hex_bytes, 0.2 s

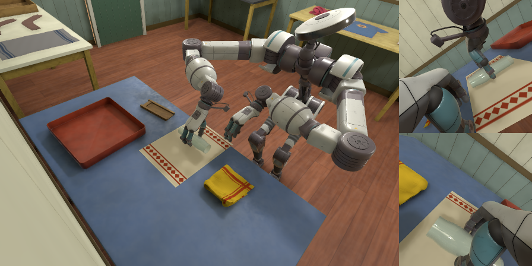R 36 825 794, 0 100 1, -71 0 -70, 49, tips 22 20 153, 29 90 154, 6 90 154. L 223 807 815, -24 94 -24, 66 34 66, 43, tips 22 -26 154, 30 -90 155, 5 -90 154. Base. Camera 877, 5 70 71, 100 -8 0

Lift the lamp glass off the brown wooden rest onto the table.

802808887800800800B4D800800800800800800800800800800800800800800800A3F800800800800800800800800800800800800
